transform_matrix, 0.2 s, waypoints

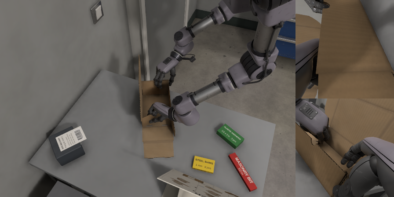R 210 -113 56, 21 33 -92, 90 30 31, 49, tips 15 15 125, 23 78 125, 5 80 126, -11 40 66, -27 38 60. L 318 53 24, 69 0 -73, -12 99 -12, 0, tips 11 -39 124, 21 -51 125, 5 -51 124, -12 -43 55, -28 -41 51. Base. Camera 424 706 1012, -9 -62 -78, -98 21 -5
right matrix: -0.382 0.900 0.209 0.210 0.895 0.304 0.327 -0.113 0.231 0.312 -0.922 0.056; gripper: 0.049; thumb: 0.015 0.015 0.125; index: 0.023 0.078 0.125; middle: 0.005 0.080 0.126; ring: -0.011 0.040 0.066; little: -0.027 0.038 0.060
left matrix: -0.716 -0.122 0.687 0.318 -0.170 0.985 -0.003 0.053 -0.677 -0.119 -0.727 0.024; gripper: 0.000; thumb: 0.011 -0.039 0.124; index: 0.021 -0.051 0.125; middle: 0.005 -0.051 0.124; ring: -0.012 -0.043 0.055; little: -0.028 -0.041 0.051
base: 0.000 0.000 0.000

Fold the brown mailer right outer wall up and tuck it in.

right matrix: -0.472 0.863 0.183 0.207 0.860 0.405 0.310 -0.119 0.193 0.303 -0.933 0.055; gripper: 0.033; thumb: 0.011 0.019 0.124; middle: 0.005 0.073 0.125
left matrix: -0.731 -0.118 0.673 0.317 -0.167 0.986 -0.009 0.052 -0.662 -0.119 -0.740 0.008; thumb: 0.021 -0.076 0.104; index: 0.019 -0.033 0.116; middle: 0.005 -0.035 0.114; ring: -0.012 -0.043 0.056; little: -0.028 -0.041 0.050
